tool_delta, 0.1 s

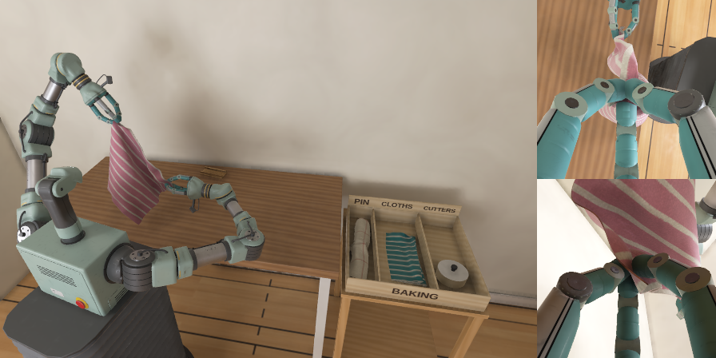R -429 796 1174, -97 -8 21, -3 -87 -50, 0, tips 0 -4 148, 10 8 147, -5 5 148. L -578 506 1182, 55 83 -10, 36 -35 -87, 0, tips 0 5 147, 4 -4 147, -11 -7 146. Base. Camera 1880, -1 55 83, 100 2 0

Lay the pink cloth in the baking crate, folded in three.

R494512475517509501516t500520488i479486486m522486484 L486489506499502500509t500484491i479513484m518511488 B500500500
